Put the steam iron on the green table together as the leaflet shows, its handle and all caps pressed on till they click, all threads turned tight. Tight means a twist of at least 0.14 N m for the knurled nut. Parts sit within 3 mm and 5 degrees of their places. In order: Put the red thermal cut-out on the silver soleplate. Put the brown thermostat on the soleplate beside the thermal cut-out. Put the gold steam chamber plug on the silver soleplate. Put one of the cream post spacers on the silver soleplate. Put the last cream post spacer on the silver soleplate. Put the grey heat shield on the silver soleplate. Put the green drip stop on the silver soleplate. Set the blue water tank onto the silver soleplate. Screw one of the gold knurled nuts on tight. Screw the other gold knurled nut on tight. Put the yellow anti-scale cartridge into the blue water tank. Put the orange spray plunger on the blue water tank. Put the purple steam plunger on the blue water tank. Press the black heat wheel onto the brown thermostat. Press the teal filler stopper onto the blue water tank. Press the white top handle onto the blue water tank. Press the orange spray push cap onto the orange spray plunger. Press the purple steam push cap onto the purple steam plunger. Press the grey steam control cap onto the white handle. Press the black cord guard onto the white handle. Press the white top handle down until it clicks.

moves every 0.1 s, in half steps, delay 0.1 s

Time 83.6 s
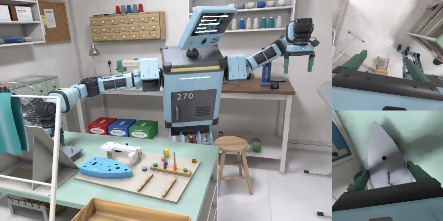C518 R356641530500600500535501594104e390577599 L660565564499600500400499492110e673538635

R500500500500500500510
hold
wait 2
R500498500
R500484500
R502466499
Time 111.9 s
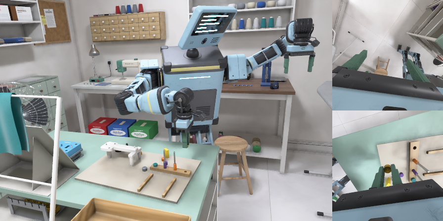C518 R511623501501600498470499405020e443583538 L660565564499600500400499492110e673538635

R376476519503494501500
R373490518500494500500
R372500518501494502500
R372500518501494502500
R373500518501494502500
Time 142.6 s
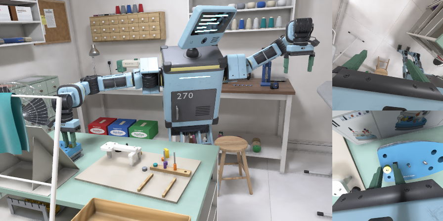C518 R382631521501600499400501507029e390574598 L660565564499600500400499492110e673538635

R500498500498380501500
R500500500498380501500
R500500500498380501500
R500500500500380500500
R500500500500380500500
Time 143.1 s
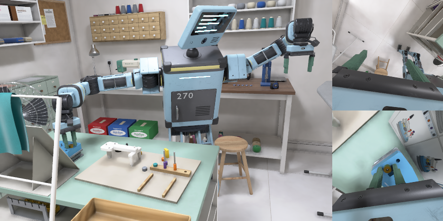C518 R382631521501600499449500414029e390575598 L660565564499600500400499492110e673538635

R500500500498380501500
R500500500498380501500
R500500500498380501500
R500500500500380500500
R500500500500388500472
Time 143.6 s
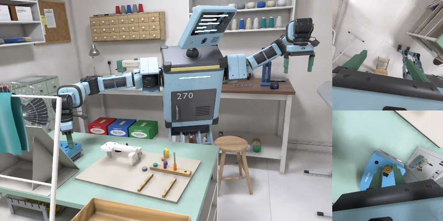C518 R382631521501600499545499411029e390575598 L660565564499600500400499492110e673538635

R500500500498428501500
R500500500498474501500
R498500501500496500500
R498500501500508500500
R498500501500546500500
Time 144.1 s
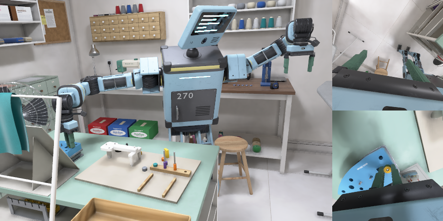C518 R382631520501600499577499437020e390575598 L660565564499600500400499492110e673538635

R498500501502588499500e498494501
R498500501502610499500
R500500500502614499500
R500500500503612501500
R500500500503612501500
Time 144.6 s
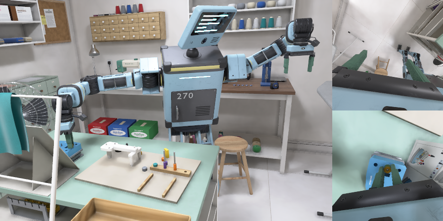C518 R382631520501600499505499400020e390574598 L660565564499600500400499492110e673538635

R500500500500612500500
R500500500500612500500
R500500500502614499500
R500500500502612499500
R500500500500612500500
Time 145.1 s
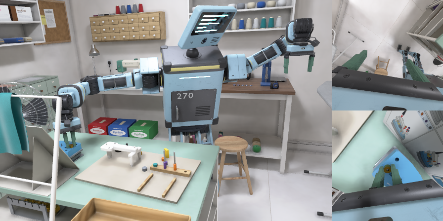C518 R382631521501600499411500455020e390575598 L660565564499600500400499492110e673538635

R500500500500612500500
R500500500500614500500
R498500501500612500500
R498500501501612497500
R498500501501608497500
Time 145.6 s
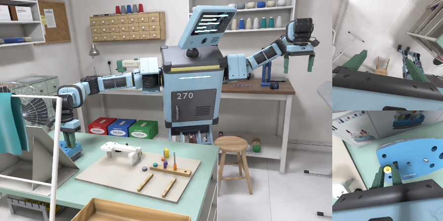C518 R382631521501600499416501554020e390575598 L660565564499600500400499492110e673538635

R497500499500582500500
R497500499500556500500
R498500501500542500500
R498500501500538500500
R498500501500538500500
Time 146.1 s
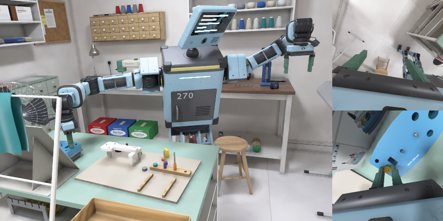C518 R382631521501600499457501590020e390575598 L660565564499600500400499492110e673538635

R498500501500538500500
R498500501500538500500
R498500501500538500500
R498500501500538500500
R498500501500538500500
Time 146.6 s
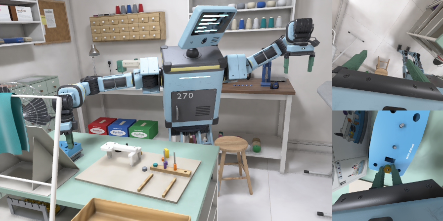C518 R382631521501600499488501599020e390575598 L660565564499600500400499492110e673538635

R498500501500538500500e497494499
R498500501500538500500
R498500501500538500500
R498500501502538499500
R498500501502528499500
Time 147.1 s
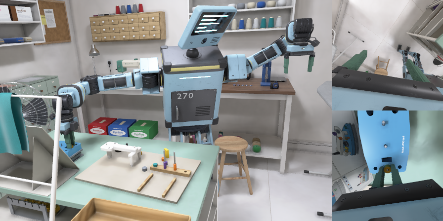C518 R382631520501600499523501597020e390574598 L660565564499600500400499492110e673538635

R498500501501518502500
R498500501501514502500
R498500501500514500500
R500500500500498500500
hold
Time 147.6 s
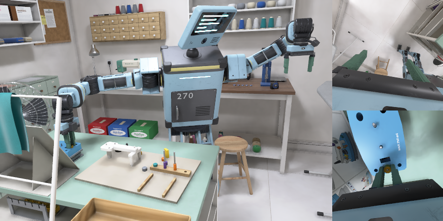C518 R382631520501600499537501593020e390574598 L660565564499600500400499492110e673538635

hold
hold
hold
R500500500500500500510
R500500500500500500508
hold
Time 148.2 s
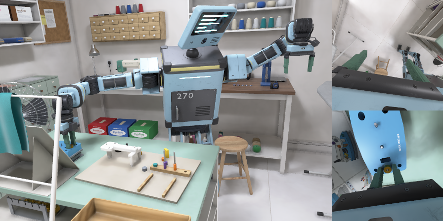C518 R382631521501600499534500594030e390574598 L660565564499600500400499492110e673538635

hold
R500498500
R500482500
R507466501500496500500
R539458504500482500500
